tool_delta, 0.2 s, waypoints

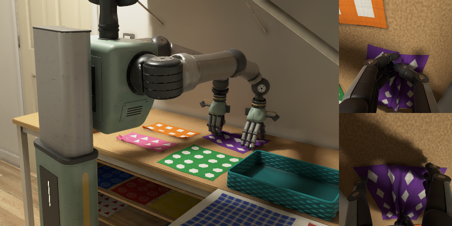R 388 567 1565, 0 100 -1, -61 -1 -79, 126, tips 0 -76 145, 23 74 147, 0 73 147, -23 74 146. L 236 572 1673, 0 100 0, 61 0 79, 0, tips 0 7 144, 23 -2 144, 0 -11 148, -23 -2 144. Base. Camera 1373, 1 28 96, 100 -3 0

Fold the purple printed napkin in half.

R500501500500500500497t500506500i500495500m500495500r500494500 L500500502500500500499t500491496i500501499m500511496r500502499 B500500500
